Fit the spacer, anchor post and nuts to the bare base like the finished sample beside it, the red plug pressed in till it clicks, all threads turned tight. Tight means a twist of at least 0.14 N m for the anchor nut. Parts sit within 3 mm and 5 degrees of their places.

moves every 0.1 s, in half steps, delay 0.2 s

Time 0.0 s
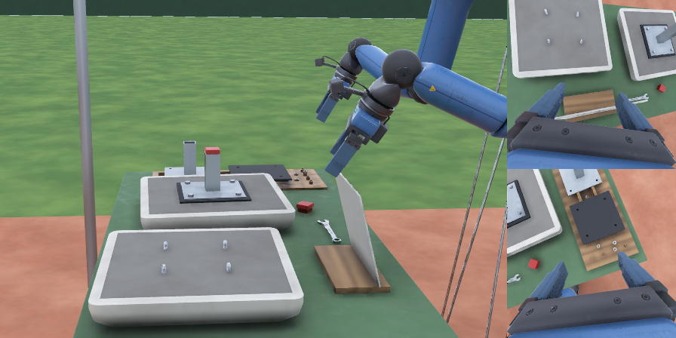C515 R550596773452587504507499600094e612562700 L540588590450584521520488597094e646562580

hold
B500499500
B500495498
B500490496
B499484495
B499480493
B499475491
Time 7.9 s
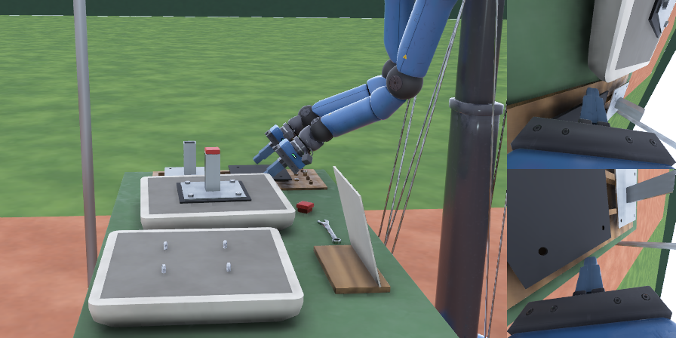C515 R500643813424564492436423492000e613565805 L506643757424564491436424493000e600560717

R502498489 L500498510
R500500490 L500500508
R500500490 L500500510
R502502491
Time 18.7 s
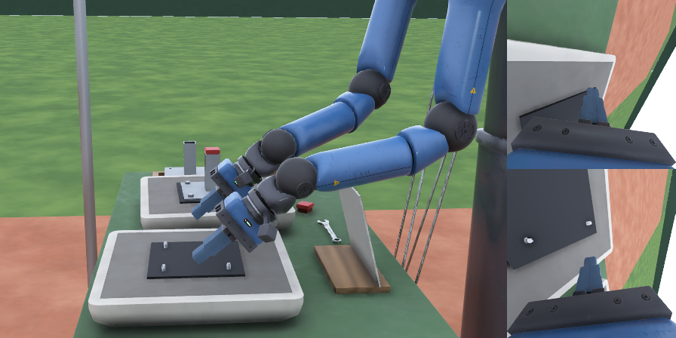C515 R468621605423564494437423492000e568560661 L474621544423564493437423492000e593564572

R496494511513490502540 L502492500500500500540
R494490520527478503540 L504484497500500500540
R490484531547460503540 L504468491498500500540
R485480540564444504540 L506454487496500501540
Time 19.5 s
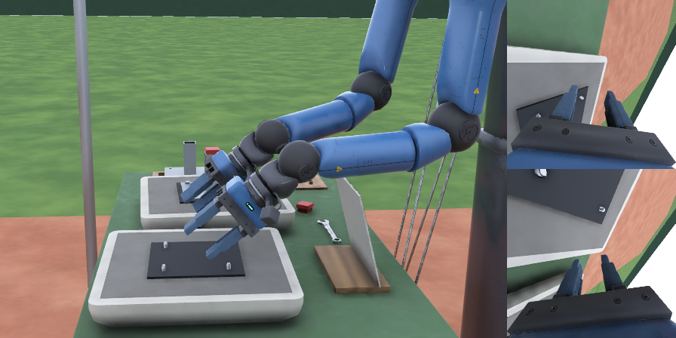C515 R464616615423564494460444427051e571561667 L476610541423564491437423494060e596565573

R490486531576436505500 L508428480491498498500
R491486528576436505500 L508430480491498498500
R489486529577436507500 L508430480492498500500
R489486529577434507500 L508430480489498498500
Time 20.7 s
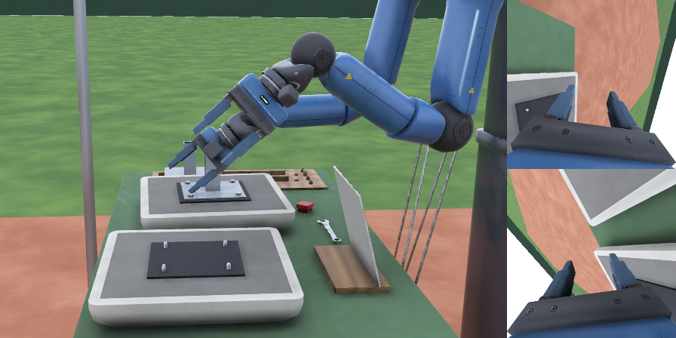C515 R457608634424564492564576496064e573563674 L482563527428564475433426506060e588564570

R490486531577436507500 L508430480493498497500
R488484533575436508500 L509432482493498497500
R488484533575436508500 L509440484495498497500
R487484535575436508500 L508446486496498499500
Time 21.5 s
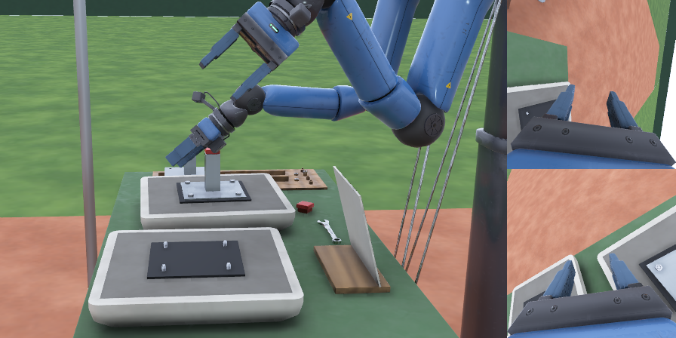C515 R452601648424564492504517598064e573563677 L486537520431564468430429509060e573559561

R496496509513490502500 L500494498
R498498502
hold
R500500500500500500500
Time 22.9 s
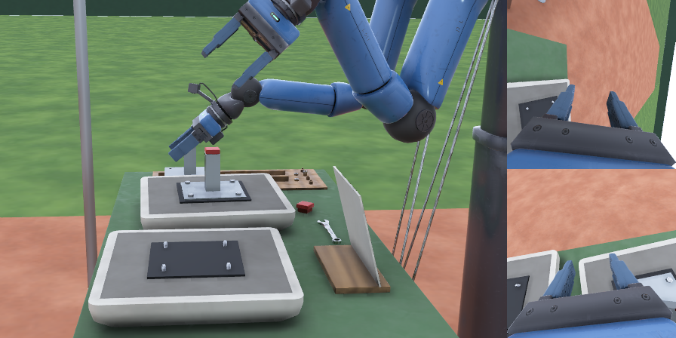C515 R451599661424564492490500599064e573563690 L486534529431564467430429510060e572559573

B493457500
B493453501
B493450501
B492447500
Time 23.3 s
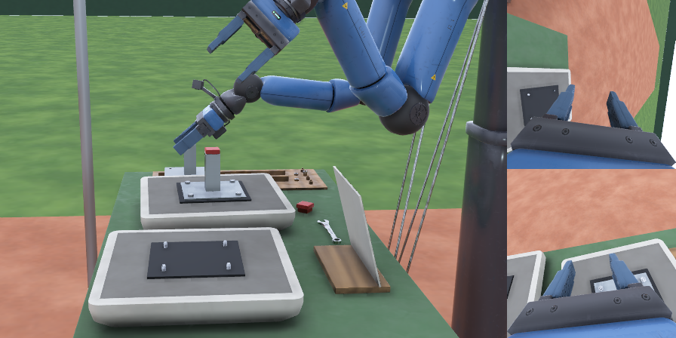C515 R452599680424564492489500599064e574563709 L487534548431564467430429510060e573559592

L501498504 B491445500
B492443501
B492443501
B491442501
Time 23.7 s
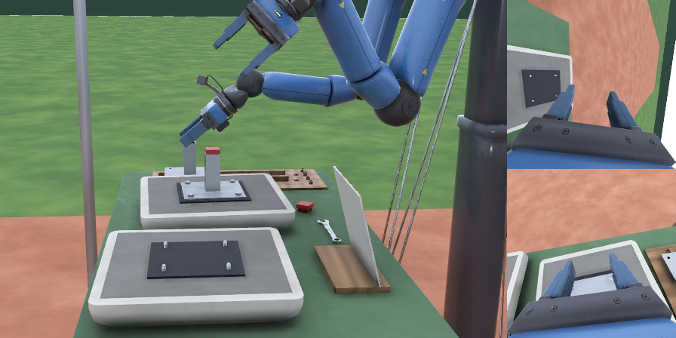C515 R453599704424564492489500599064e575563733 L489534572431564467430429510060e575559617

B491442500
B492443501
B492445501
B492447501
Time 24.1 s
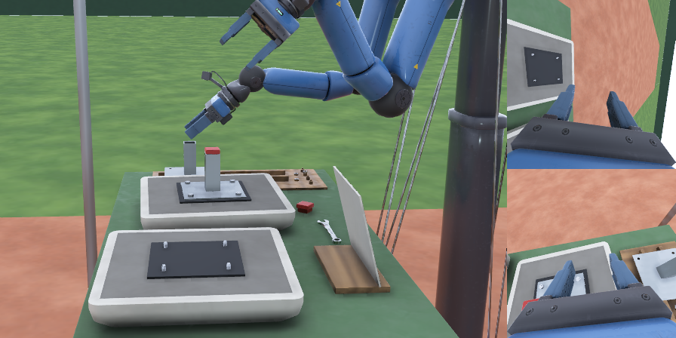C515 R454599729424564491489500599064e576563759 L490534598431564467430429510060e576559643

B492449500
B493452500
B493456500
B494460501
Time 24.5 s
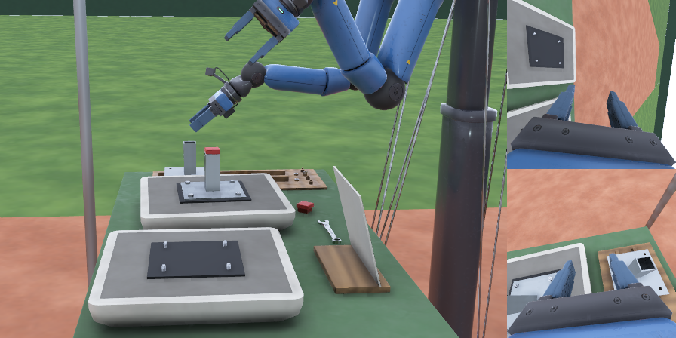C515 R455599753424564491489500599064e576563782 L491534621431564466430429510060e577559666

B495464501
B496469500
B496475500
B497480500
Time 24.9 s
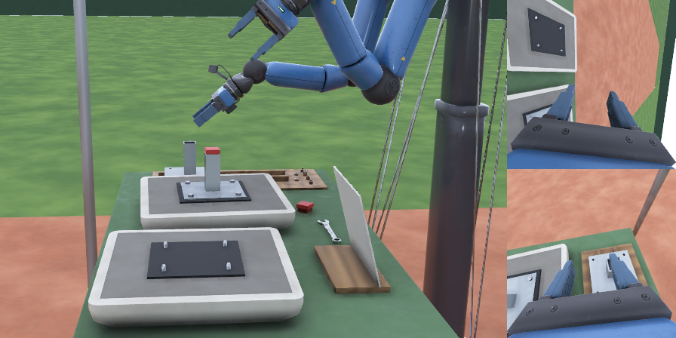C515 R455599770424564491489500599064e577563798 L492534639431564466430429509060e578559682

R501498496 B497485500
B498491500
hold
hold
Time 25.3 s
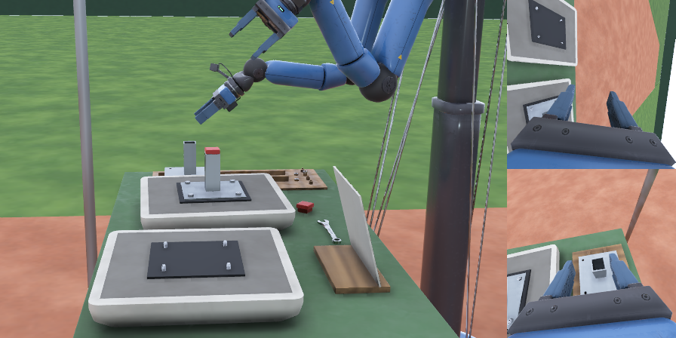C515 R456599778424564491489500599064e578563805 L493534647431564466430429509060e578559689

hold
hold
hold
hold
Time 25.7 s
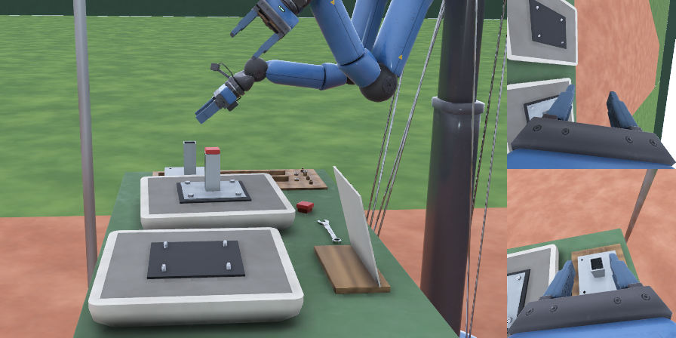C515 R456599778424564491489500599064e578563805 L493534646431564466430429509060e578559689

hold
hold
hold
hold
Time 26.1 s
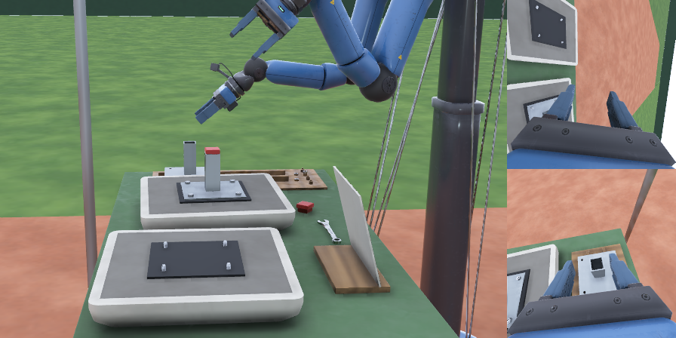C515 R456599778424564491489500599064e577563805 L493534647431564466430429509060e578559689

R500516500
R501536504
R502554508
R502562508
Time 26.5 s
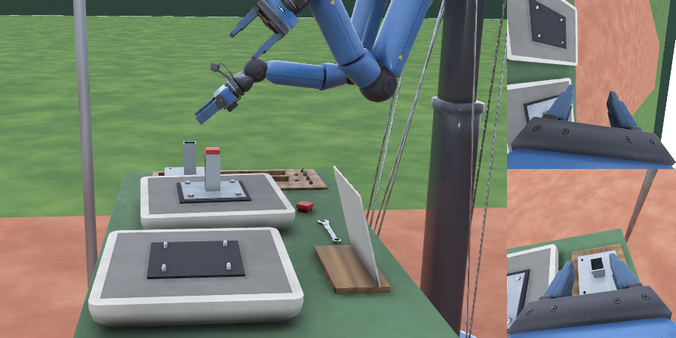C515 R456602778424564491489500599064e577563805 L493534646431564466430429509060e578559689

R501550506
R500530502
R502514500
hold
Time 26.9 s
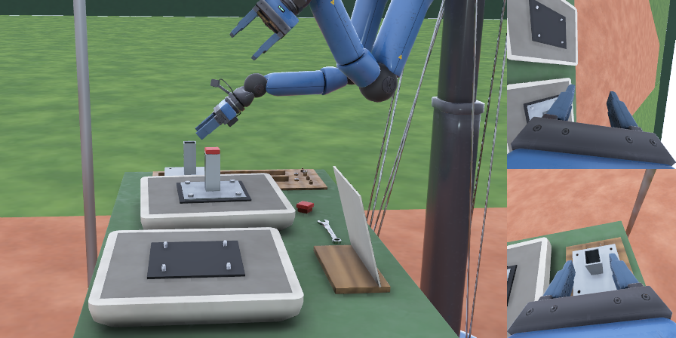C515 R456613780424564491489500599064e577563805 L493534647431564466430429509060e578559689

hold
hold
R492512500
R484528499
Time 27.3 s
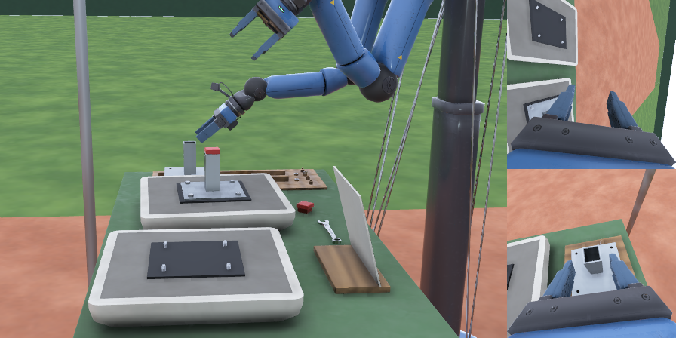C515 R456614779424564491489500599064e577563805 L493534647431564466430429509060e578559689

R475548499
R467560498502500500500
R467550498
R471534498
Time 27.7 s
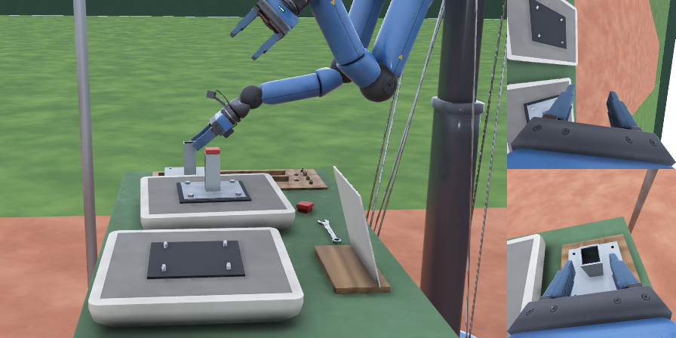C515 R451624779424564491489500599064e569560803 L493534647431564466430429509060e578559689

R477524498
R484514499
R492506500
hold
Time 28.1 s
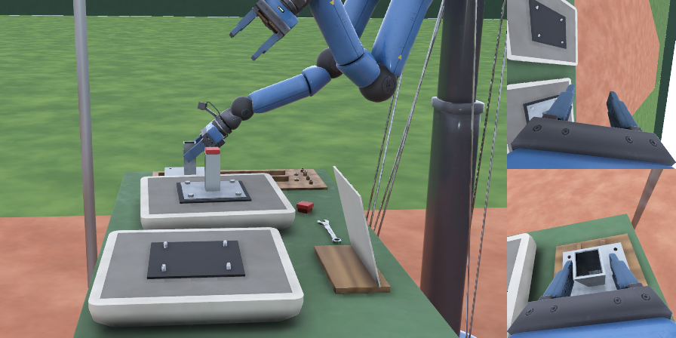C515 R445630779424564492489500599064e559557801 L493534647431564466430429509060e578559689

hold
hold
R500500500500500500460
R500500500500500500460
R500498500500500500460
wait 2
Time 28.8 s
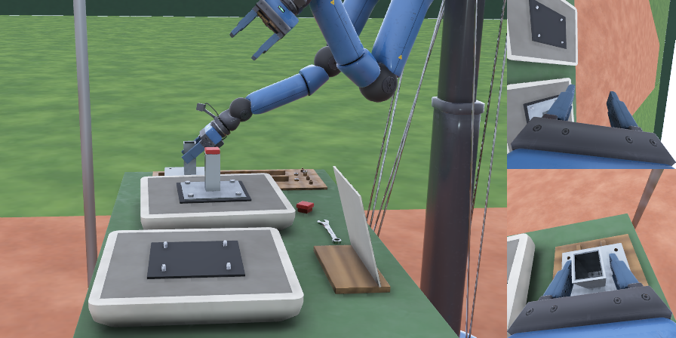C515 R445631779424564492489499599064e559556801 L493534647431564466430429509060e578559689

R500500500500500500460
R500500502500500500490
R500500502500500500490
R500498500500500500490
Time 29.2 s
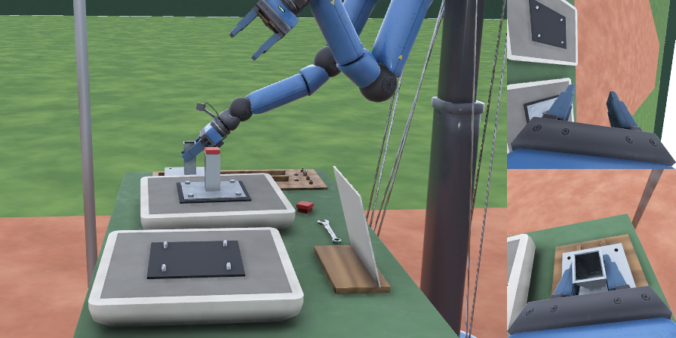C515 R445630779424564491489500599042e559556801 L493534647431564466430429509060e578559689

R500486500
R502466498
R503430485500502500500
R508402466499506504500
R521388439499508504500
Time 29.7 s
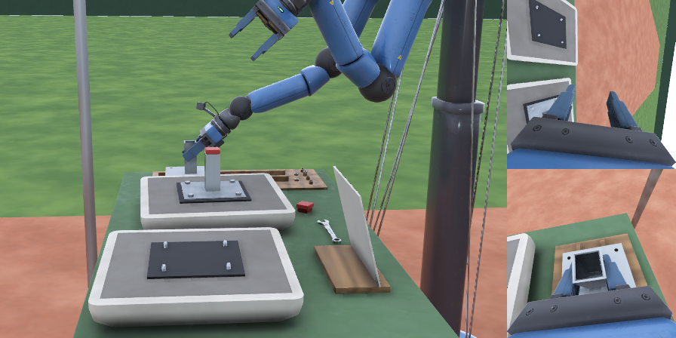C515 R445627779425566492489499599042e563558802 L492534647431564466430429509060e578559689

R528394415499510504500
R531406400499510504500
R531418396499510504500
R532422394499510504500
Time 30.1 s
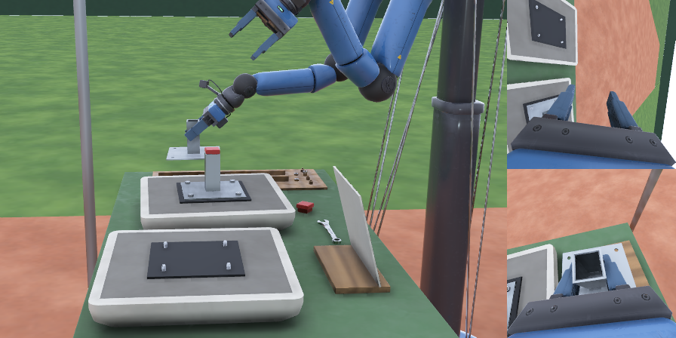C515 R451607765425566497496499600042e568559797 L493534647431564466430429509060e578559689

R532424394499510504500
R530426404498508502500
R529432419498506502500
R521446443498504502500
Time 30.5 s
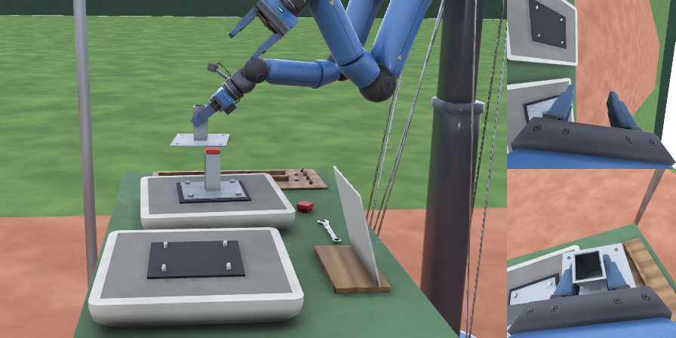C515 R458593743424565504504499600042e566557787 L492534647431564466430429509060e578559689

R512462465
R505478485
R503486495
R502490500500500502500
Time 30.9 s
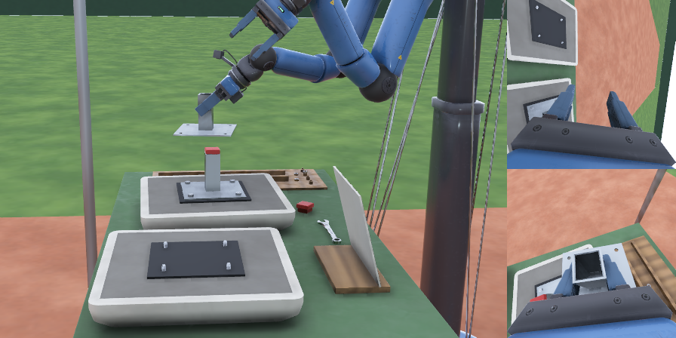C515 R461585732424565505507500600042e565555782 L493534646431564466430429509060e578559689

hold
hold
hold
hold
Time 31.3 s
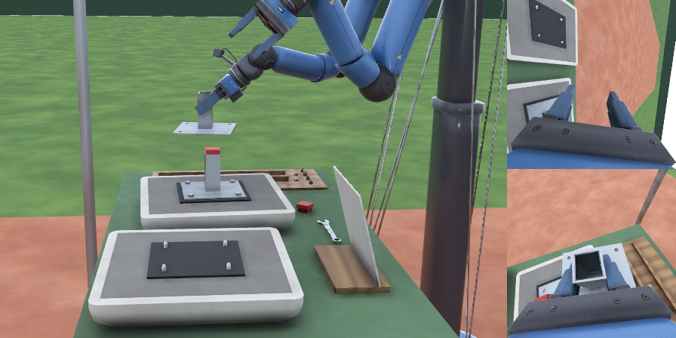C515 R461585732424565505507499600042e565555782 L492534647431564466430429509060e578559689

R506490501
hold
hold
hold
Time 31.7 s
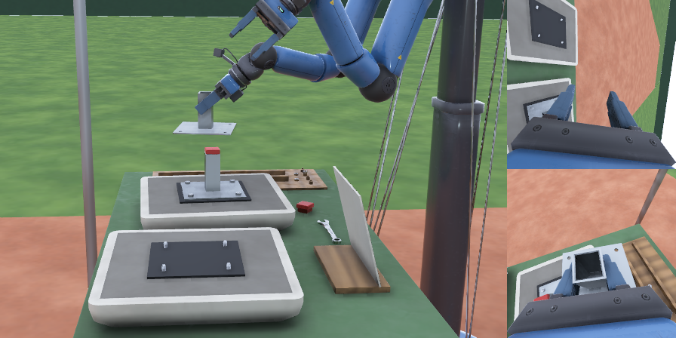C515 R461584732424565505507499600042e565555782 L492534647431564466430429509060e578559689

hold
B500501500
B501506501
B503513502
B505521504
B506527505
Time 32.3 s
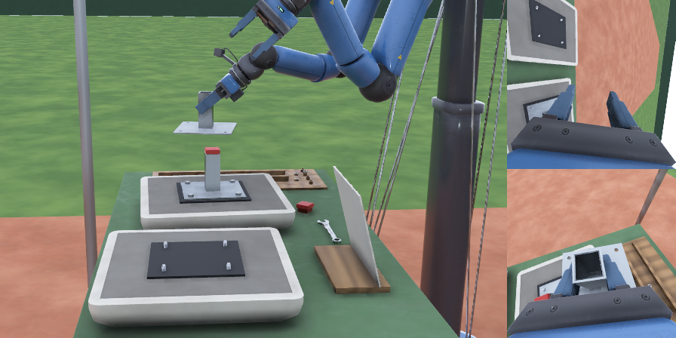C515 R461584731424565505506500600042e565555780 L493534646431564466430429509060e578559686

B506534506
B507539507
B509544509
B510548509
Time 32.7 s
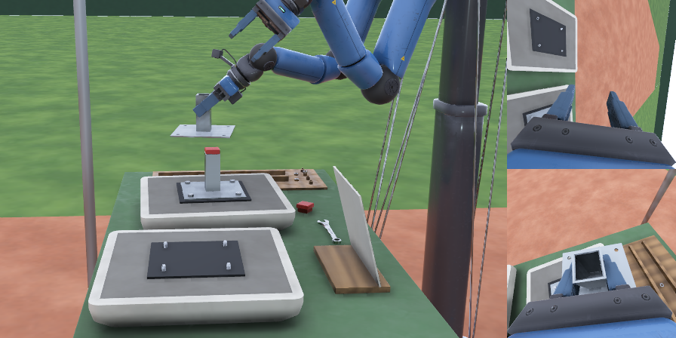C515 R460584714424565504505500600042e563555764 L493534630432564465430429508060e578559671

B511553510
B511557510
B511560511
B512562512
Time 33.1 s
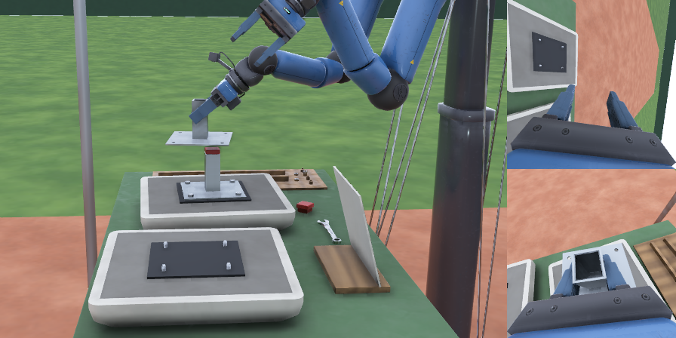C515 R460584687424565502502500600042e561555739 L495534604433564463429429506060e579559646

B513563512
B513563512
B512563512
B512563512
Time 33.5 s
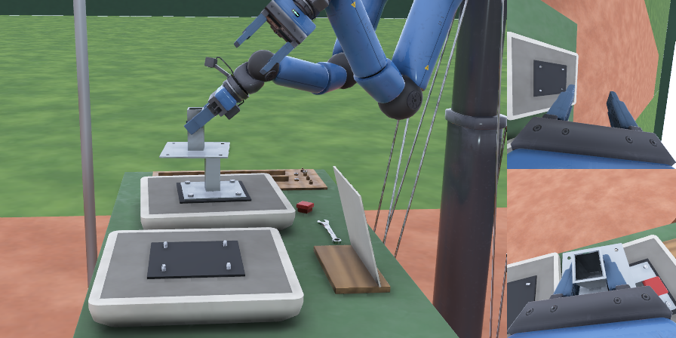C515 R461584653424565499498499600042e559555708 L499534570434564461429429503060e581559616

B512561511
B511559511
B511556510
B510552510
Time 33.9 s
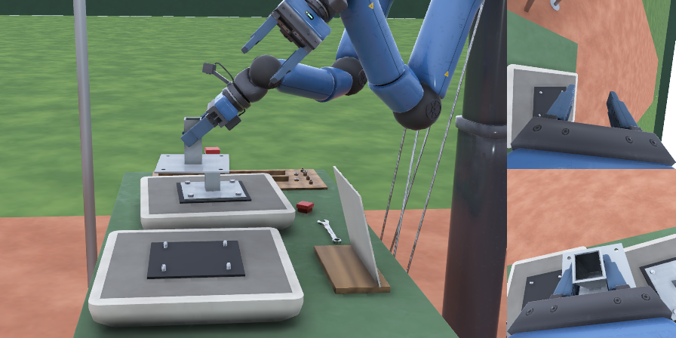C515 R462584619424565496495499600042e559555678 L503534538436564458429429501060e584559587

B510548509
B509543508
B508538507
B506532506
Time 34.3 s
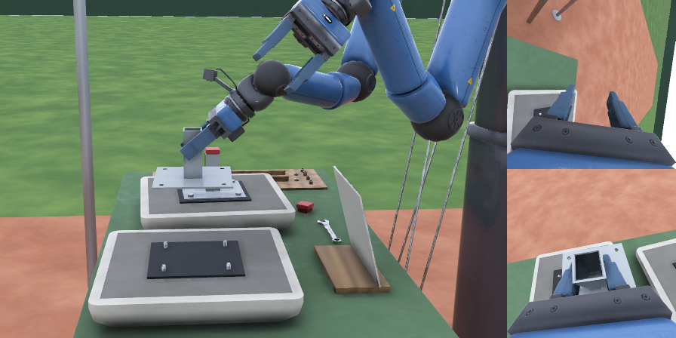C515 R465584591424565494492499600042e560555655 L508534511437564457429429499060e587559564

B505525505
B504519503
B502512502
B501505501
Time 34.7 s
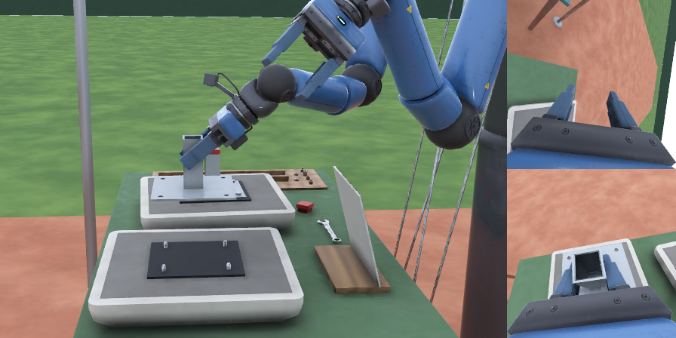C515 R466584575424565493490499600042e560555642 L511535496437564456429429497060e589559552

hold
hold
hold
hold
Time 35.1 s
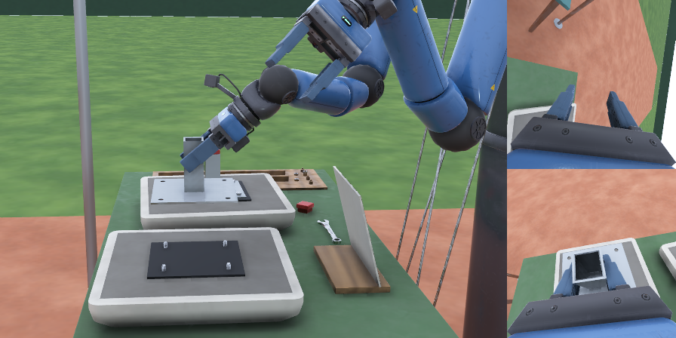C515 R467584573424565493490499599042e560555640 L512534494438564455429429497060e589559550

hold
R506512499
R506536501
R507570505
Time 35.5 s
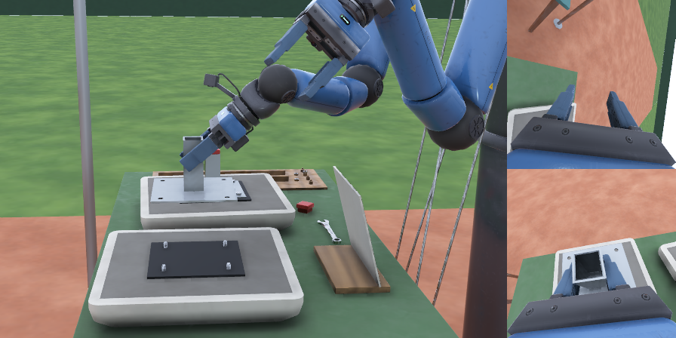C515 R467584573424565492490500599042e560555641 L512534494438564455429429497060e589559550

R507592505
R507594505500500500500
R506578501
R506552499
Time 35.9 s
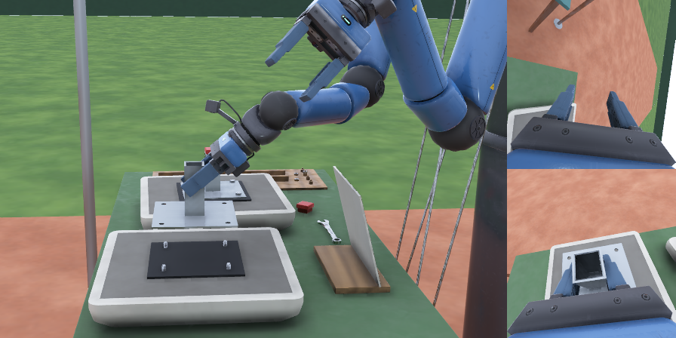C515 R467603574424564492490500599042e561555641 L512534494438564455429429497060e589559550

R508530500
R506508501
hold
hold
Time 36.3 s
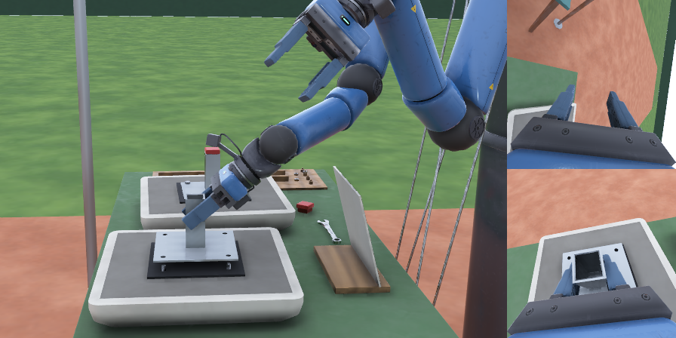C515 R467614573424564492490500599042e559554639 L512534494438564455429429497060e589559550

hold
hold
hold
R502492500
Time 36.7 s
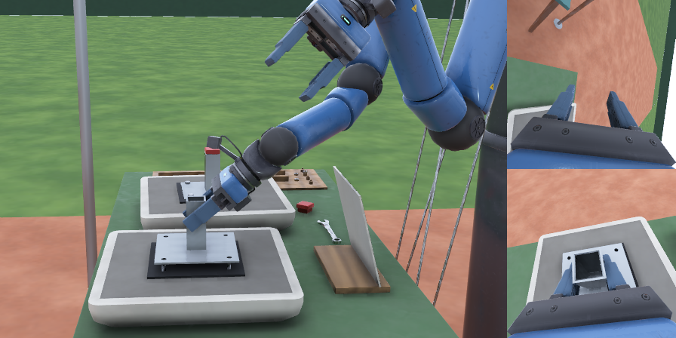C515 R468614574424564492490500599042e559554639 L512534494438564455429429497060e589559550

hold
R502494502
R502494502
hold
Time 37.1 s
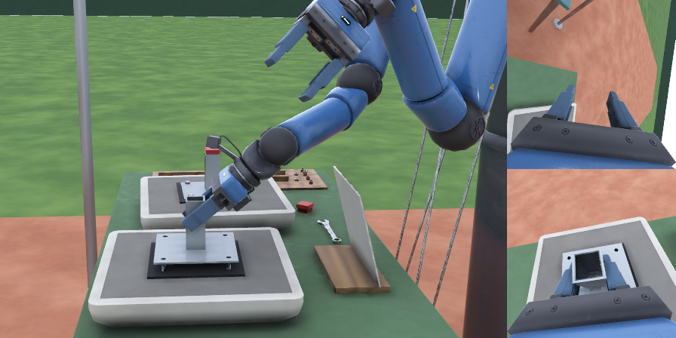C515 R467614574424564492490500599042e559554639 L512534494438564455429429497060e589559550

hold
R504496501
R505498503
R505500503
R504502501
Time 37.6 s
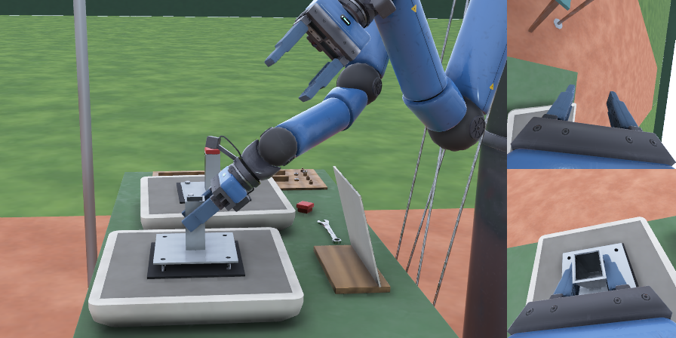C515 R467615574424564492490500599042e559554639 L512534494438564455429429497060e589559550

R502500502
R504500499
R504500499
R504500501
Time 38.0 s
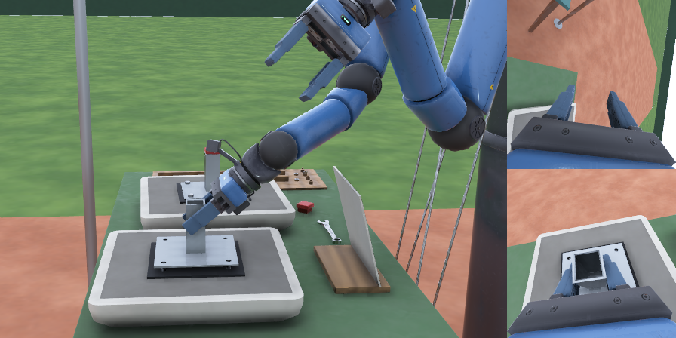C515 R467616574424564492490500599042e559553638 L512534494438564455429429497060e589559550

R504500501
R504502501
R504500499
R502500502
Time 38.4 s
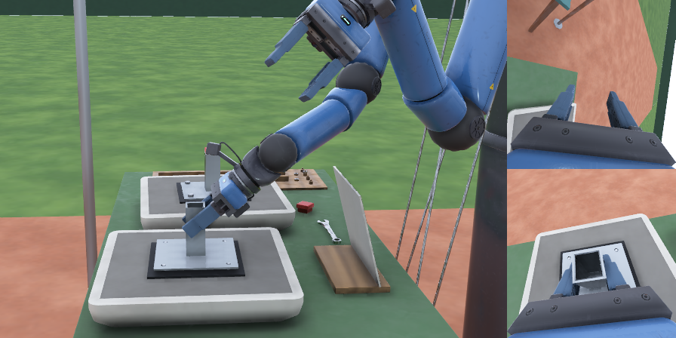C515 R467618574424564493490500599042e558553638 L512534494438564455429429497060e589559550

hold
hold
hold
hold
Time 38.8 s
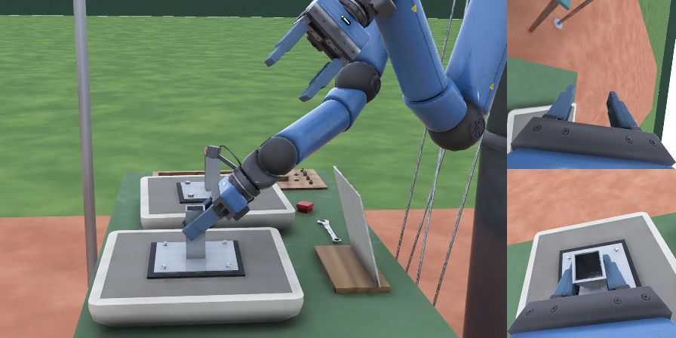C515 R467619574424564492490500599042e558553638 L512534494438564455429429497060e589559550

R502498500500500500522
hold
hold
hold
hold
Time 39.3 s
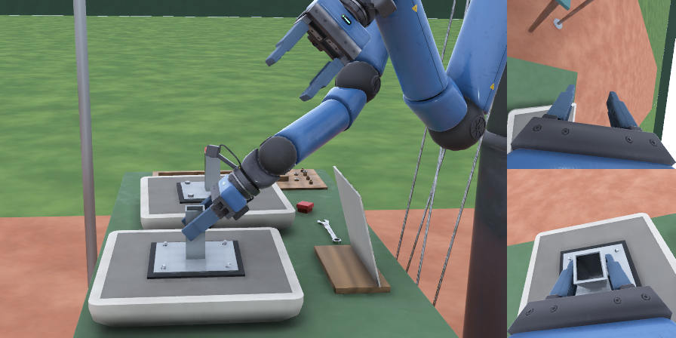C515 R467618574424564492490500599064e558553637 L512534495438564455429429497060e589559550

hold
R502500502
R513486504
R525468503
